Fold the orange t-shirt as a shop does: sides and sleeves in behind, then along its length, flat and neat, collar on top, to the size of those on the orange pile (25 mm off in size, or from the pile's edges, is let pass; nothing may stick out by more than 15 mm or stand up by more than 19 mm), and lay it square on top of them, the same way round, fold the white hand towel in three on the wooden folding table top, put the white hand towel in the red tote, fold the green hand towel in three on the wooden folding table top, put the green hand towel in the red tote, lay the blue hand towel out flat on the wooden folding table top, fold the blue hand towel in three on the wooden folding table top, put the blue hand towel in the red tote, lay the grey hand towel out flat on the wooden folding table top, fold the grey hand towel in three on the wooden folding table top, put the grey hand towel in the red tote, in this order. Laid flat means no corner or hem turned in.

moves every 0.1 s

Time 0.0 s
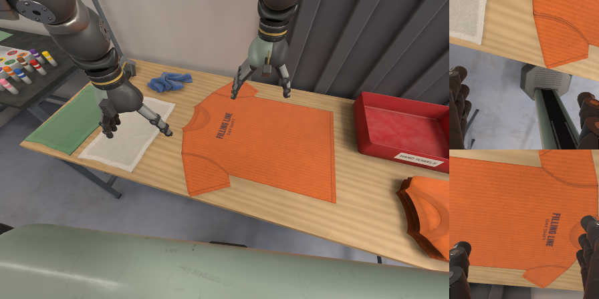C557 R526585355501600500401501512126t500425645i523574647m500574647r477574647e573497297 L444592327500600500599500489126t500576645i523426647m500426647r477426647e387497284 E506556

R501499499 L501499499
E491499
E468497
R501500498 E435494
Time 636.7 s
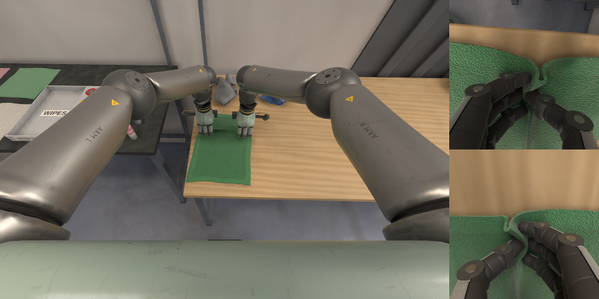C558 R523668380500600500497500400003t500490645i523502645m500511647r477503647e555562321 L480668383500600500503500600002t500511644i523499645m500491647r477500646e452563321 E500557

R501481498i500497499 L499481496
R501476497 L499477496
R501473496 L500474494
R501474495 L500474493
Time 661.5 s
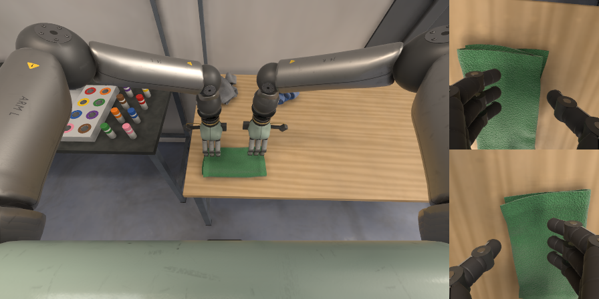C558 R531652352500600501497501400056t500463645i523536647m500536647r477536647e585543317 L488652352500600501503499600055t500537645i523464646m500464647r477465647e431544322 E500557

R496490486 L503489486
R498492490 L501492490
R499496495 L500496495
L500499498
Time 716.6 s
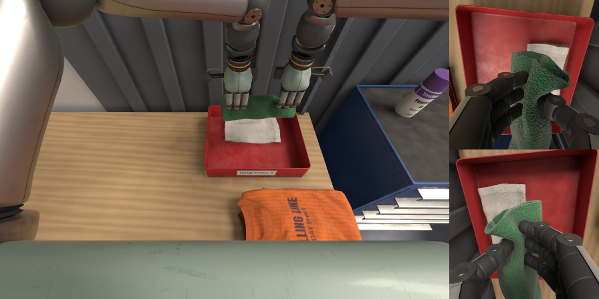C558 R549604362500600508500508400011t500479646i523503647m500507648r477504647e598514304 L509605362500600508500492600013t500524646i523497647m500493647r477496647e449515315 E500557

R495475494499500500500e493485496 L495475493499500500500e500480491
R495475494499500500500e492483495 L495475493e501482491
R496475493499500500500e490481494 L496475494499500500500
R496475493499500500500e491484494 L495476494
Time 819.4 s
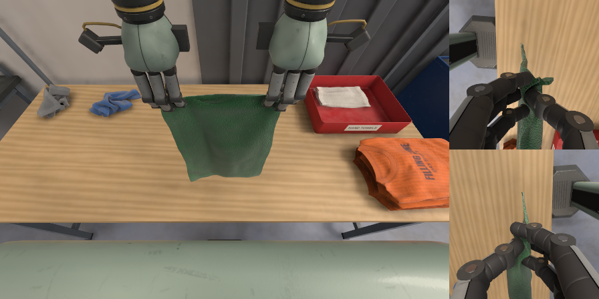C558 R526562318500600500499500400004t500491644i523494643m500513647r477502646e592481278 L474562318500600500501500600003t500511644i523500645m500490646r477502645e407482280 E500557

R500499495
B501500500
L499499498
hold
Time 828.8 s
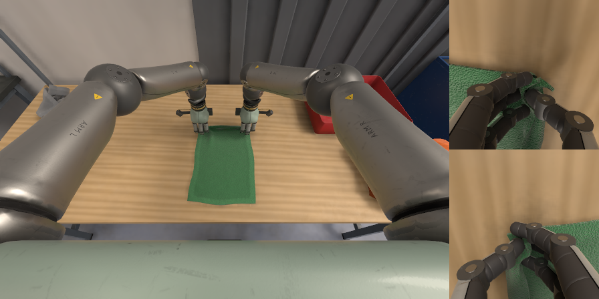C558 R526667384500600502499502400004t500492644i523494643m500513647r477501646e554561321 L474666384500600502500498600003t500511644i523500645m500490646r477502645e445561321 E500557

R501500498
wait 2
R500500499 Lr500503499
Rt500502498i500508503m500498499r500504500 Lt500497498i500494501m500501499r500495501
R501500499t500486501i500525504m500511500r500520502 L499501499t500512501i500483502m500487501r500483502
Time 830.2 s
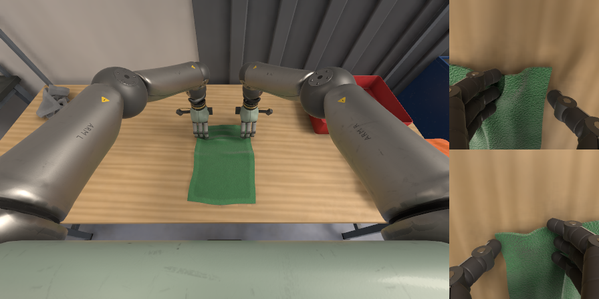C558 R526667386500600502499502400063t500463645i523535647m500543646r477541646e552562320 L474667386500600502500498600057t500537645i523465647m500463647r477458646e448562321 E500557

R500500499t500505499i500497499m500498500r500498500 L500500499r500506501
R501500500t500508498i500496499m500494500r500494500 L499500500m500502500r500506501
Rt500511498i500495499m500492500r500492500 L499499500m500502500r500505501
R501500500t500507499i500496500 L499500500m500502499r500504500
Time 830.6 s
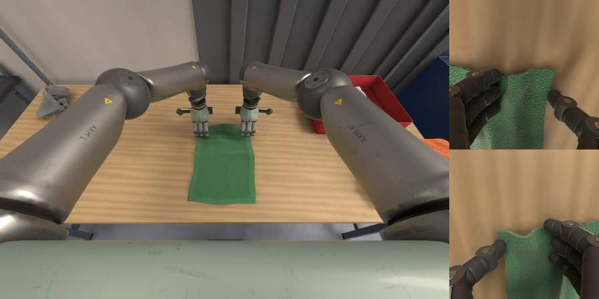C558 R526668387500600502499502400053t500470644i523531646m500540646r477537646e550563320 L474667387500600502500498600056t500538645i523464647m500464647r477464647e449563321 E500557

R500500500i500497500m500495500 L500500500m500502499
Rt500501501i500497501m500496501r500497501 L500500500
Rt500500501
R501500499t500499501 Lm500501500
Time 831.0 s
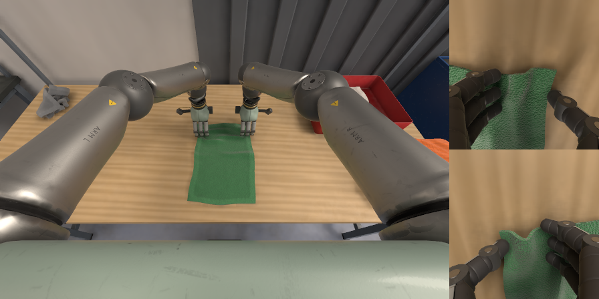C558 R526668387500600502499502400045t500473644i523528646m500536646r477534647e549563320 L474667387500600502500498600055t500538645i523464647m500465646r477466647e451563321 E500557

Rr500498500 Lr500500501
Ri500499500m500498500 Lr500499500
Lm500501501
hold
Li500500499
Lr500499500
R501499498 L499499498t500498500i500501500m500502500r500501500
R501494497t500499500m500498500 L499494498t500495500i500504501m500505500r500505501
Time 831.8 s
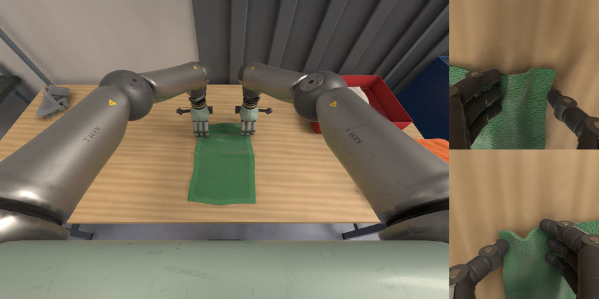C558 R526668387500600502499502400045t500472644i523527647m500535646r477533647e548564320 L474667387500600502500498600055t500537645i523465646m500465647r477465646e450563321 E500557

R501488497500500500500t500498500i500501500m500496500r500497500 L500487497500501500500
R500482495t500497500i500502500m500495500r500497500 L500481495t500495500i500505500m500505500r500504500
R499479491499499501500 L500480492499500500500t500495499i500502499m500503499
R499479487 L500480487t500498500i500501500m500501500
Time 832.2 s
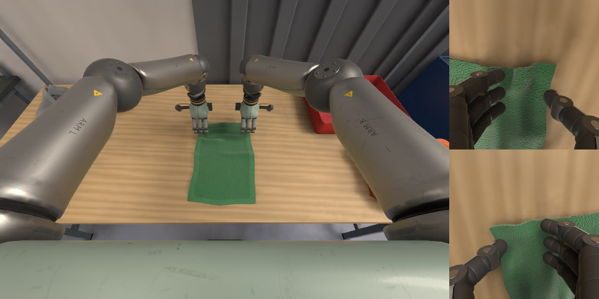C558 R526662386500600502499502400043t500470644i523528647m500531646r477530647e554557321 L474662386500600501501499600045t500533645i523469647m500470647r477470647e446557321 E500557

R498481483499500500500i500501500 L501481483t500499500i500501500m500501500
R498483480 L501482481
R497483479 L502484479
R497483480 L502485479i500501500
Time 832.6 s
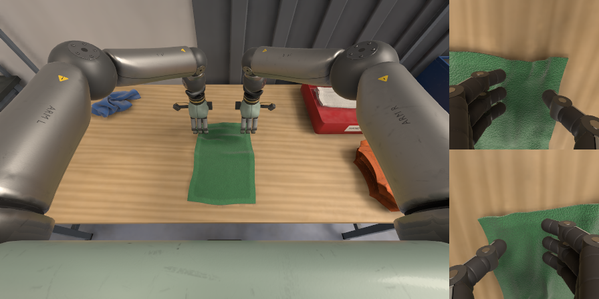C558 R525654378500600501500501400043t500470644i523529647m500530647r477530647e564550321 L475653379500600501501499600043t500531645i523470647m500471647r477471647e436550322 E500557

R497485481 L502485481
R498487483 L501487483
R498489485 L501489486
R499493491 L501494491
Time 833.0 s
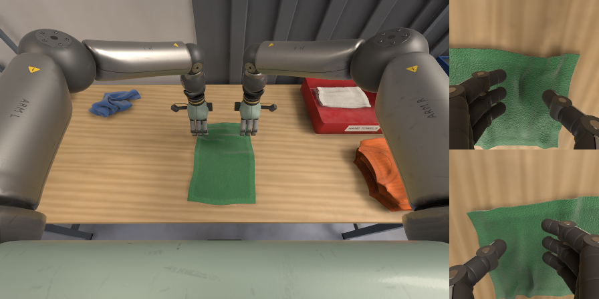C558 R524648371500600501500501400043t500469644i523529647m500530647r477530647e570545321 L476648372500600501501499600042t500531645i523471647m500471647r477471647e429546321 E500557

hold
L500499499
hold
R500499498
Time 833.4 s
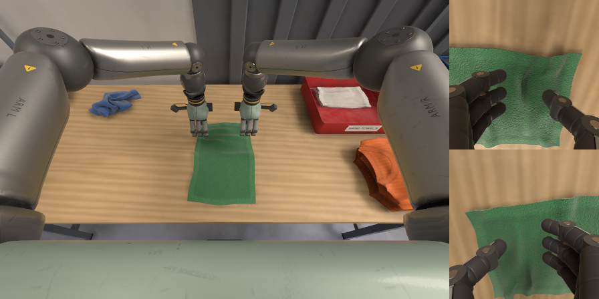C558 R524648371500600500500500400043t500469644i523529647m500530646r477530647e570545321 L476648371500600501501499600042t500531645i523471647m500471647r477471647e429545321 E500557

hold
L500499498
L500499497
hold
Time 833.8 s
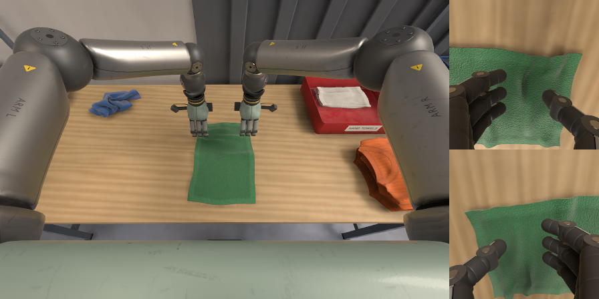C558 R524647371500600500500500400043t500469644i523529647m500530646r477530647e570545321 L476648371500600501501499600042t500531645i523471647m500471647r477471647e428545321 E500557

hold
hold
R499504497 L500503498
R498509495 L501509497
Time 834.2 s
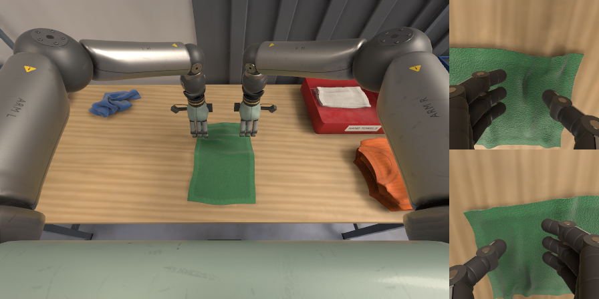C558 R523649370500600500500500400043t500469644i523529647m500530646r477530647e570545321 L476649371500600500501500600042t500531645i523471647m500471647r477471647e428546321 E500557

R497515493 L503515496
R497519492 L504519495
R497522491 L504521493
R497521492 L503521493500500501500
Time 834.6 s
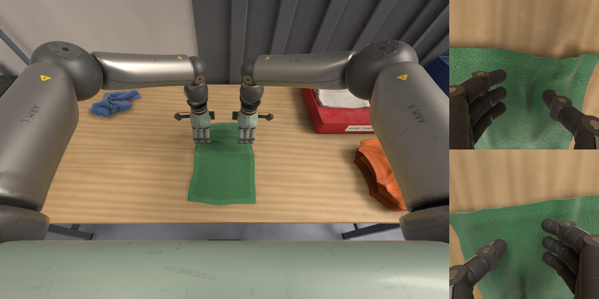C558 R522658367500600500500500400043t500469644i523529647m500530646r477530647e569550321 L477657369500600500501500600042t500531645i523471647m500471647r477471647e430551321 E500557

R497521493 L502521495
R498520495 L501521497
R499517497 L501517498
R500512499 L500512498
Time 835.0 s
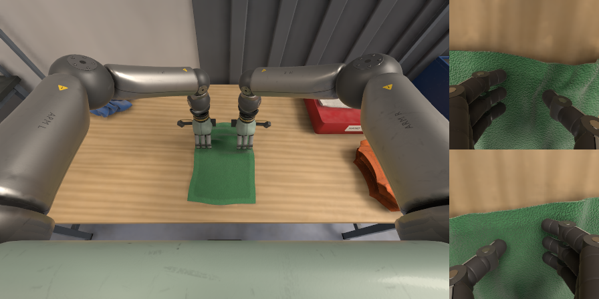C558 R521666366500600500500500400043t500469644i523529647m500530646r477530647e568556321 L478666368499600500501500600042t500531645i523471647m500471647r477471647e433556322 E500557

R500506498
L500501499
L500499499
hold
hold
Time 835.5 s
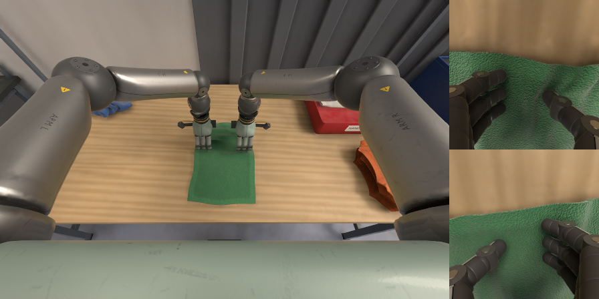C558 R521667366500600500500500400043t500469644i523529647m500530646r477530647e568557321 L478667368499600500501500600042t500531645i523471647m500471647r477471647e433557322 E500557

R500500499 L500500499
R500502499 L500501499
R500502499 L500502498
R501502499 L500502499
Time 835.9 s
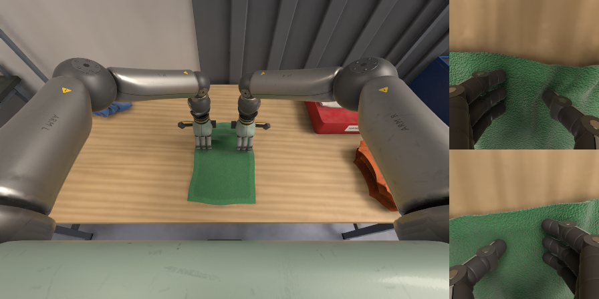C558 R521668366500600500500500400043t500469644i523529647m500530646r477530647e567557321 L478667368499600500501500600042t500531645i523471647m500471647r477471647e433558322 E500557

R501502499 L499503499
R500502499r500499500 Lm500499500
hold
Rm500499500 L500502499t500499500
R501503499
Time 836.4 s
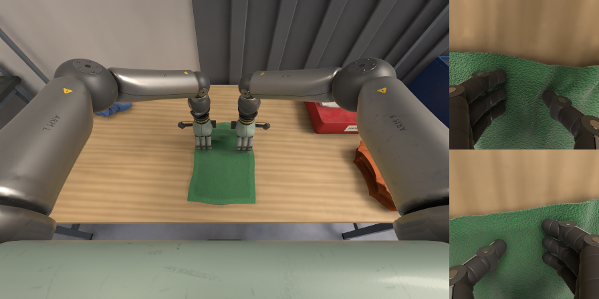C558 R521668367500600500500500400042t500470644i523529646m500529646r477530647e567558321 L478668369500600500500500600042t500531645i523471647m500471646r477471647e434558322 E500557

Rt500500501
Lr500501500
hold
Rm500499501
Rt500499500r500499500
Rt500502500i500499500m500498500r500498500 Lt500498499i500502500m500501500r500502500
R500502499t500505500i500495500m500495500r500495500 Lt500495500i500505500m500504500r500505500
Rm500494500
Rt500506500r500495500 Lt500495500i500505500m500505500r500505500
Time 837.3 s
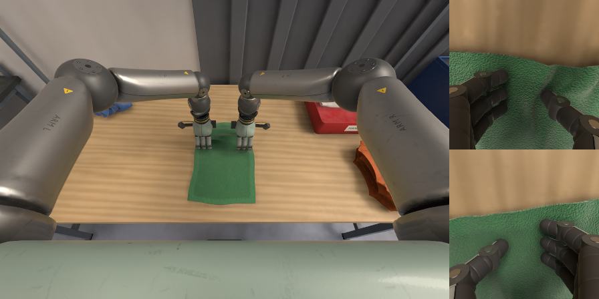C558 R521668367500600500500500400036t500473645i523526646m500526647r477526647e567558321 L478668369500600500500500600037t500528645i523474646m500473646r477474646e434558322 E500557

Rt500506500i500496500m500495500r500495500 Lt500495500i500505500m500504500r500505500
Rt500506500i500496500m500495500r500495500 Lt500495500i500505500m500504500r500505500
Rt500506500i500496500m500495500r500495500 Lt500495500i500505500m500504500r500505500
Rt500506500i500496500m500495500r500495500 Lt500495500i500505500m500504500r500505500
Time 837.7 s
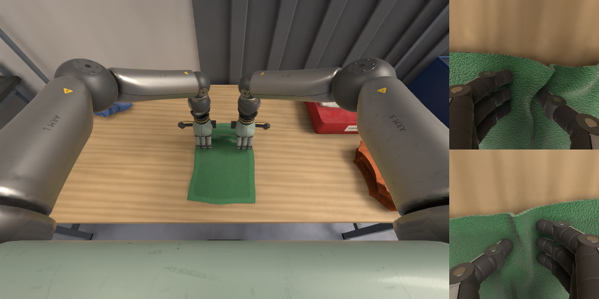C558 R521668367500600500500500400025t500478645i523522646m500521647r477521646e567558321 L478668369500600500500500600028t500524645i523479646m500478646r477478647e434558322 E500557

Rt500506500i500496500m500495500r500495500 Lt500495500i500505500m500504500r500505500
R501503498t500506500i500496500m500495500r500495500 Lt500495500i500505500m500504500r500505500
Rt500506500i500496501m500495500r500495500 Lt500495500i500505500m500504500r500505500
R501502498t500506500i500496501m500495500r500495500 Lt500495500i500505500m500504501r500505500
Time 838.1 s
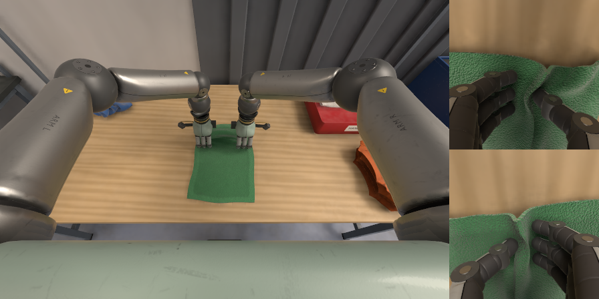C558 R521668367500600500500500400014t500484645i523517646m500516647r477516646e567558321 L478668369500600500500500600019t500519645i523484647m500482646r477483647e434558322 E500557

Rt500506500i500496500m500495500r500495500 Lt500495500i500505500m500504501r500505500
Rt500506500i500495500m500495500r500495500 Lt500495500i500505500m500504500r500505500
Rt500506500i500495500m500495500r500495500 Lt500494500i500505500m500505500r500505500
Rt500506499i500495500m500494500r500495500 Lt500494500i500505500m500505500r500505500
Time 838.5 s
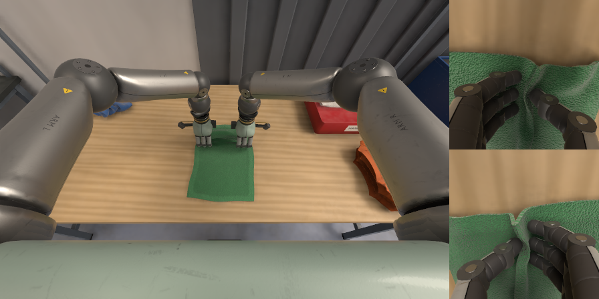C558 R521668367500600500500500400006t500489646i523513647m500513647r477511647e567558321 L478667369500600500500500600012t500516645i523488647m500486646r477487647e434558322 E500557

Rt500502499i500495500m500494499r500495500 Lt500494499i500505500m500505500r500506500
Ri500495500m500498499r500495500 Lt500493499i500505500m500505500r500506500
Ri500494500r500494500 Lt500498499i500506500m500505500r500506500
Ri500494499r500494499 Li500506500m500501500r500507500
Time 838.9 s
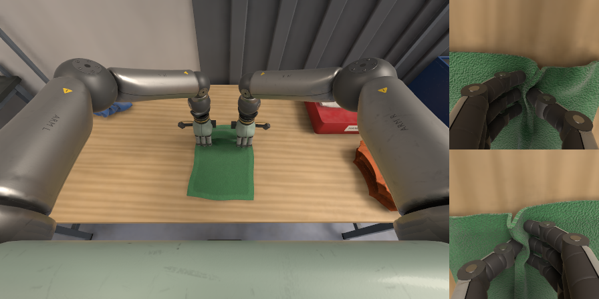C558 R521668367500600500500500400005t500489646i523509647m500511647r477507647e567558321 L478667369500600501501499600006t500513646i523493647m500490647r477492647e433558322 E500557

Ri500493499r500493499 L499502499i500507499r500507499
Ri500493499 Lt500494498i500502499m500503499r500503498
Rt500503499i500498499r500498499 Lt500489496i500503497m500505498r500504497
Rt500508497i500497498m500496499r500496498 Lt500485494i500505497m500507498r500506497
Rt500512495i500495497m500494498r500494497 Lr500507497
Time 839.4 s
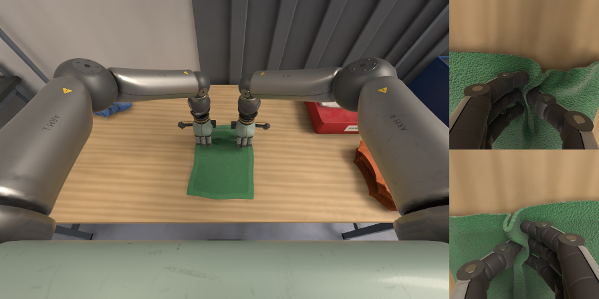C558 R521668367500600500500500400005t500489646i523505647m500511647r477505647e567558321 L478667369500600500501500600005t500513646i523497646m500490647r477494647e433558322 E500557

R501502499t500513494i500494497m500493497r500493496
Rr500493497 L499502499
Rm500493498
hold
R501503499
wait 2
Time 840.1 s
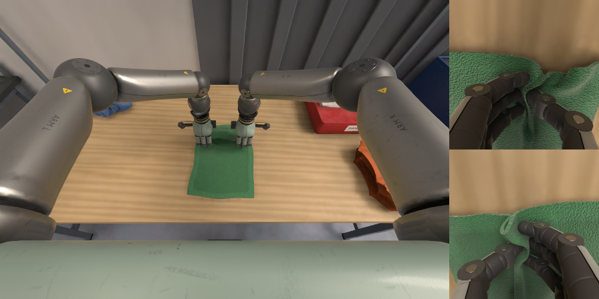C558 R521668367499600500500500400003t500490645i523502645m500511647r477503646e567558321 L478667369500600500501500600005t500513646i523497646m500490647r477495647e433558322 E500557

R501502499
hold
hold
R501503498
L499503499
hold
R501502499 L499502499
hold
R501503499 L499502499
hold
hold
hold
R501502498
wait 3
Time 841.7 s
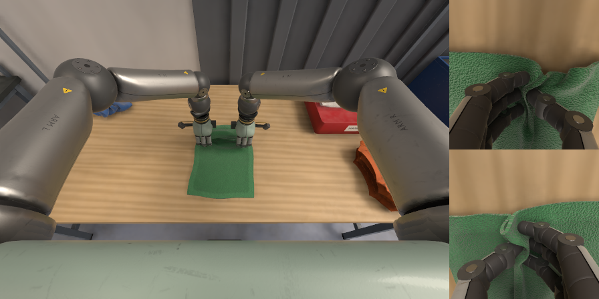C558 R521668367499600500500500400003t500490645i523502645m500511647r477503646e567558321 L478667368500600500501500600005t500513646i523497646m500490647r477495647e433558322 E500557

R501494498 L499494497499500500500
R501485498499501499500 L499485495
R501476497 L500477494
R500471495 L500472493
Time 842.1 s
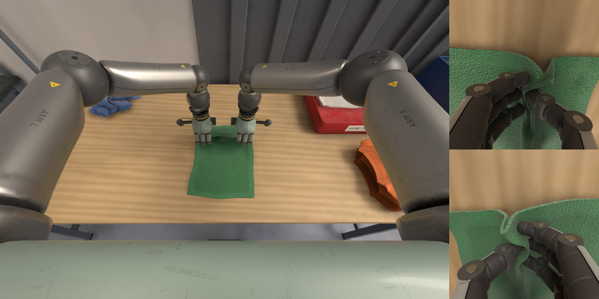C558 R521661365500600500499500400003t500490645i523501645m500511647r477502646e569554321 L478660366500600500501500600005t500512646i523498646m500490647r477496647e431554321 E500557

R500469493 L499469491
R500468493 L500468491m500508497
R501468492 L500468491
R500469491 L499469491
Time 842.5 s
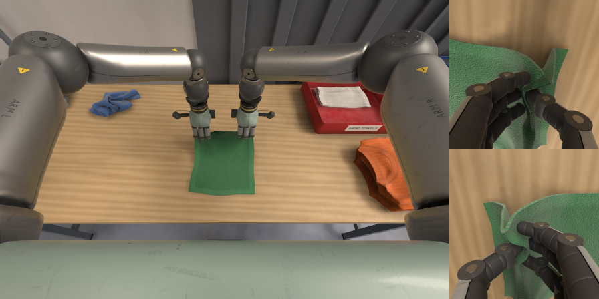C558 R521647363500600500499500400003t500490645i523501645m500511647r477502646e573546320 L478647363500600500501500600005t500512646i523498646m500490647r477496647e426546321 E500557

R500468489 L500469490
R500469488e505479497 L500469488e494476497
R500469487e503473496 L500469486e496471496
R500470485e503473495 L499470485e494474495
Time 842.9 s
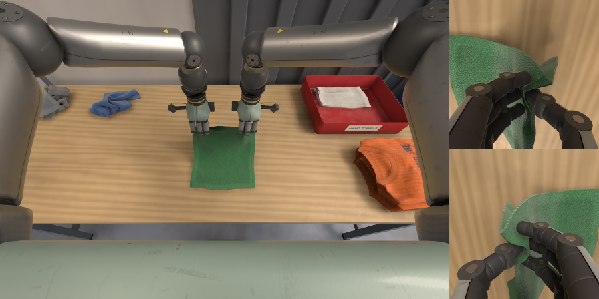C558 R521634358500600500499500400003t500490645i523501645m500511647r477502646e577536319 L478634358500600500501500600005t500512646i523498646m500490647r477496647e422536319 E500557

R500470485 L499470485
R500470485e504477494 L500470485e495479494
R500471485e502473493 L500471485e496474492
R500471484 L500471485e496476492
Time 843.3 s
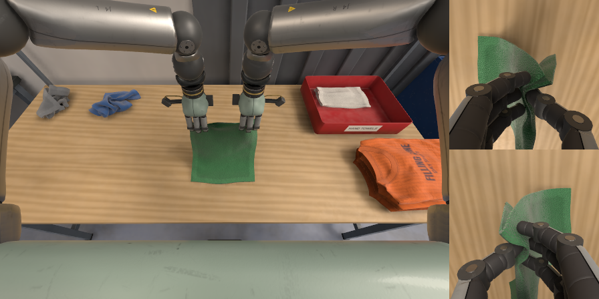C558 R521621352500600500499500400003t500490645i523501645m500511647r477502646e579525316 L478621352500600500501500600005t500512646i523498646m500490647r477496647e419526316 E500557

R500470484e504479492 L499470484e497474490
R500470484e502474490 L499470483e498474489
R501471483e502475489 L500471483e496478490
R500471483e503480490 L500472483e495483491
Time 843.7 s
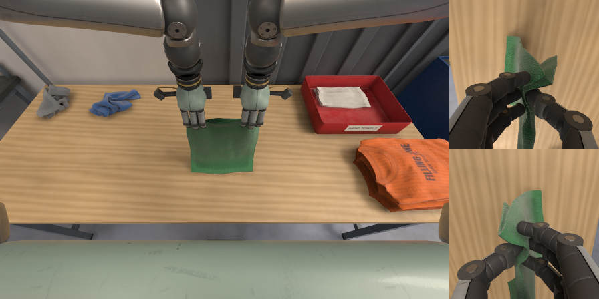C558 R521610346500600500499500400003t500490645i523501645m500511647r477502646e582514311 L478610346500600500501500600005t500512646i523498646m500490647r477496647e417514312 E500557

R500473484e502480489 L499473484e497481489
R500476484e500478488 L499475484e499478487
R500478485e501482489 L500478485e499481489
R500481488 L500482488
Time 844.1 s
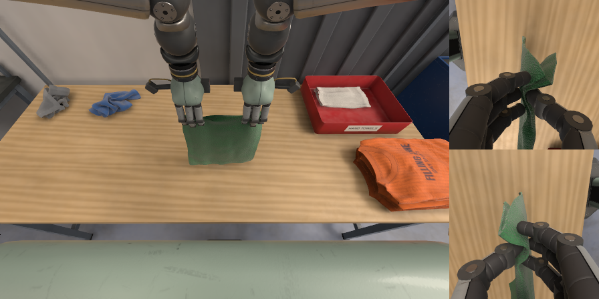C558 R521598339500600500499500400003t500490645i523501645m500511647r477501646e583505306 L478598339500600500501500600005t500512646i523498646m500490647r477496647e415506306 E500557

R501489493 L500490493
hold
R500500500
hold
